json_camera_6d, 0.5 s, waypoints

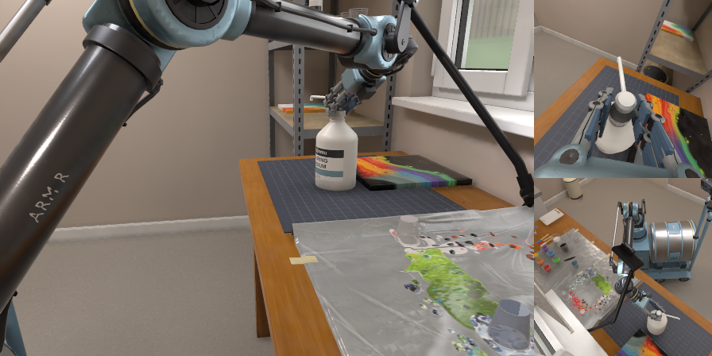R 196 -200 1008, -28 33 90, 93 -12 34, 40. Camera 353, -2 -95 -30
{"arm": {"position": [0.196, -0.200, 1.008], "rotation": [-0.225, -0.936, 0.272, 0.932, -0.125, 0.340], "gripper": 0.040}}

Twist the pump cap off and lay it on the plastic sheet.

{"arm": {"position": [0.196, -0.219, 1.002], "rotation": [-0.224, -0.936, 0.273, 0.932, -0.124, 0.340], "gripper": 0.030}}
